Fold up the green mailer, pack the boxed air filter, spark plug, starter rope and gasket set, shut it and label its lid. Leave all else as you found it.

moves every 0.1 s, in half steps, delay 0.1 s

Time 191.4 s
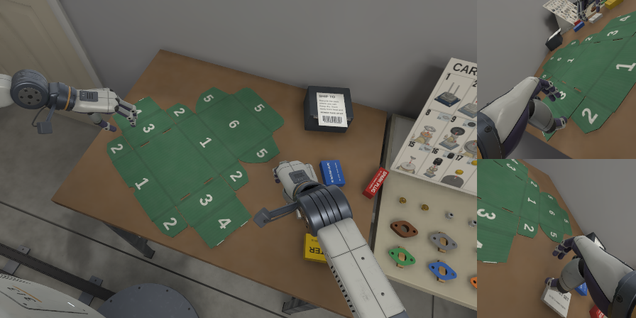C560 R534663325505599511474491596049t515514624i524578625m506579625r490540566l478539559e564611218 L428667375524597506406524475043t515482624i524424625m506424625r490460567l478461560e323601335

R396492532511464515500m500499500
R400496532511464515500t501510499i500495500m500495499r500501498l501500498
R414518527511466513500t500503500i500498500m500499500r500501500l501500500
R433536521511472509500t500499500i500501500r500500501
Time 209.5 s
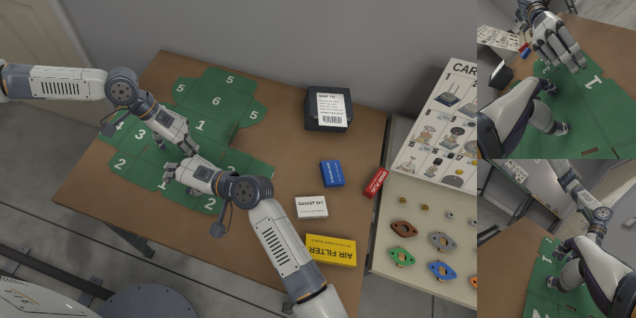C560 R471669331455587522422450538043t515518624i524576625m506576625r490540566l479539559e550645242 L466673358501600501407501537073t516495625i524407625m506408625r490460567l478461560e367606353

Lt504497500
R502500504 Lt503498500
R504500504 Lt502499500
Lt501500500
Lt500501500
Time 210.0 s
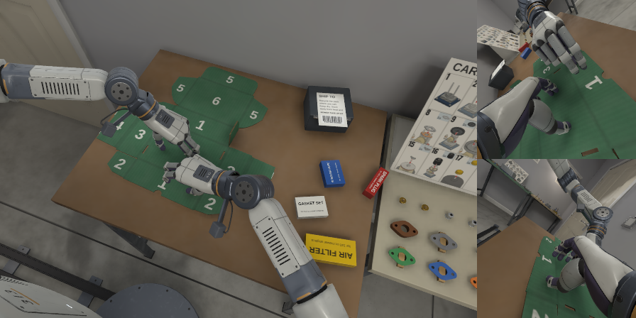C560 R472669331455587522422450538043t515518624i524576625m506576625r490540566l479539559e550644242 L466673358501600501407501537073t518494625i524407625m506406626r490460567l478461560e367606353

Lt499502500m501493500
Lt499503500m501494500
R504500502 Lt499503500
R531490489498502496500 Lt498504500
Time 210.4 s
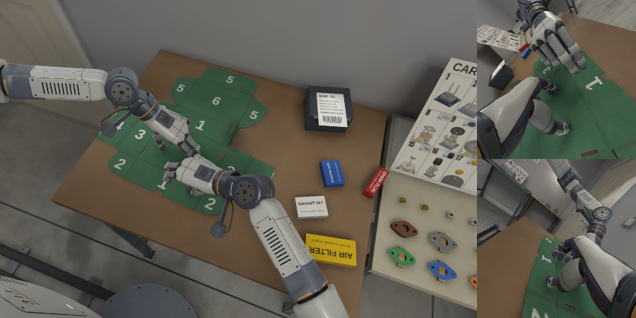C560 R472669331455587522422450538043t515518624i524576625m506576625r490540566l479539559e550644242 L466673358501600500407501537075t518496625i524407625m506404625r490460567l478461560e367606353

R562478475497504492500 Lt498504500m501496500
R586468465495506490500e544438444 Lt497505500m501497500
R589470463493506491500 Lt497506500
R580492470493506491500 Lm501498500
